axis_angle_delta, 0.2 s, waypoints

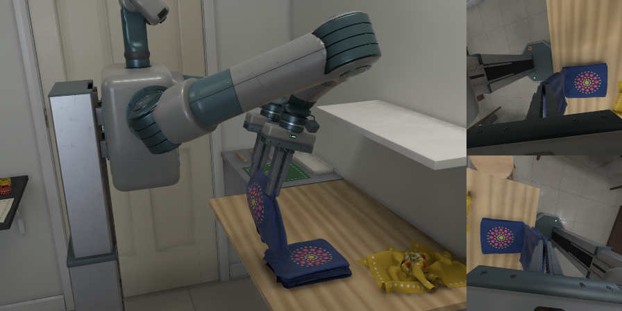R 351 -173 292, -31 0 -95, -95 -3 31, 8. L 348 -31 292, -31 -1 -95, 95 2 -31, 7. Base. Camera -22 -1296 764, 23 93 -30, 97 -25 -5

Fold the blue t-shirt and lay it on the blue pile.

right position: 0.0 0.0 0.0; rotation: -0.52 -0.02 -0.85 0.2; gripper: 0.5
left position: 0.0 0.0 0.0; rotation: -0.18 -0.02 -0.98 0.1; gripper: 0.5
base: 0.0 0.0 0.0
